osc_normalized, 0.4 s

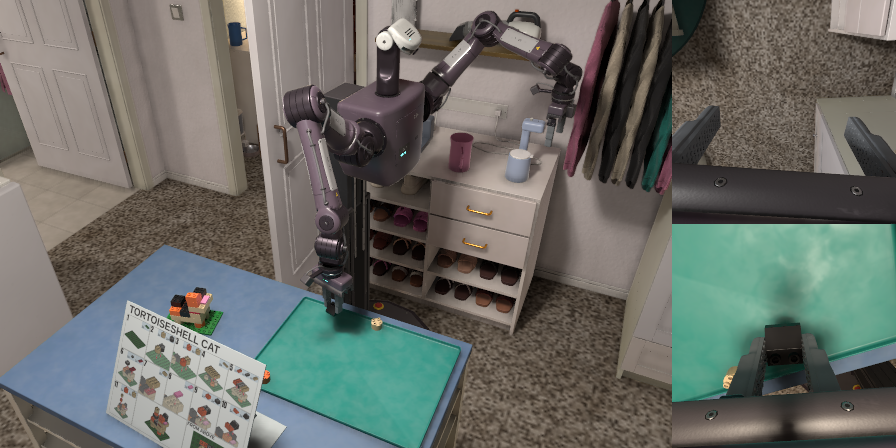R 184 -513 947, 1 0 -100, -99 12 -1, 30. L 491 322 1199, 0 0 -100, 0 100 0, 110. Base. Camera 883 -1458 2036, -48 67 -57, 82 57 -3

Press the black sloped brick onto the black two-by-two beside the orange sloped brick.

[-0.503, -0.233, 0.104, -0.002, 0.006, 0.197, 1.00, 0.000, 0.000, 0.000, 0.000, 0.000, 0.000, -1.00, 0.000, 0.000, 0.000]
